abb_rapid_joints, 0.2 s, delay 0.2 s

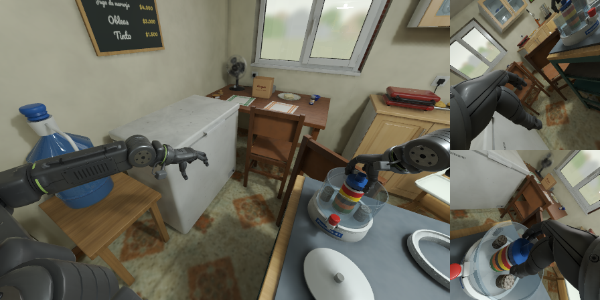R joints 112 34 -115 84 96 -46 21, 629 -122 196, -1 -2 -100, 87 49 -2, 60, tips 12 3 104, 20 76 106, 5 76 105, -8 34 54, -17 32 48. L joints 107 99 -112 124 84 -33 2, 457 350 159, 28 -12 -95, -87 39 -31, 72, tips 12 3 104, 20 -81 105, 5 -82 105, -9 -34 55, -18 -33 50. Torso joints 690. Base. Head 30 35. Camera 129 45 557, 71 40 -58, 50 -87 0
T_ROB_R: MoveAbsJ [111.6,33.9,-115.3,84.0,96.2,-45.5,21.2], vmax, fine, tool0;
T_ROB_R: g_MoveTo 60.3;
T_ROB_R: Set_thumb [12.2,2.7,104.3];
T_ROB_R: Set_index [20.0,75.6,105.5];
T_ROB_R: Set_middle [5.0,75.7,105.2];
T_ROB_R: Set_ring [-8.0,33.6,54.3];
T_ROB_R: Set_little [-17.4,31.8,48.4];
T_ROB_L: MoveAbsJ [107.2,99.4,-111.7,123.8,83.6,-32.8,1.8], vmax, fine, tool0;
T_ROB_L: g_MoveTo 72.0;
T_ROB_L: Set_thumb [12.2,3.2,104.5];
T_ROB_L: Set_index [20.5,-81.2,105.4];
T_ROB_L: Set_middle [5.3,-81.7,105.3];
T_ROB_L: Set_ring [-8.6,-33.7,55.3];
T_ROB_L: Set_little [-17.7,-32.9,50.2];
Set_torso [690.1];
Set_base [0.0,0.0,0.0];
Set_head [29.8,35.4];

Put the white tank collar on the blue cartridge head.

T_ROB_R: MoveAbsJ [96.4,26.9,-94.6,53.3,127.1,-72.6,-61.3], vmax, fine, tool0;
T_ROB_R: g_MoveTo 60.0;
T_ROB_R: Set_thumb [12.3,3.3,104.3];
T_ROB_R: Set_index [19.5,75.5,105.6];
T_ROB_R: Set_middle [4.9,75.6,105.2];
T_ROB_R: Set_ring [-8.0,33.5,55.3];
T_ROB_R: Set_little [-17.6,32.8,50.0];
T_ROB_L: MoveAbsJ [107.1,99.4,-111.8,123.7,83.4,-32.6,1.8], vmax, fine, tool0;
T_ROB_L: Set_thumb [12.2,3.1,104.5];
T_ROB_L: Set_index [20.4,-81.4,105.3];
T_ROB_L: Set_middle [5.3,-82.4,105.3];
T_ROB_L: Set_ring [-8.7,-33.8,54.5];
T_ROB_L: Set_little [-18.2,-32.9,50.4];
Set_torso [690.9];
Set_base [0.0,-0.1,0.0];
Set_head [29.7,35.4];
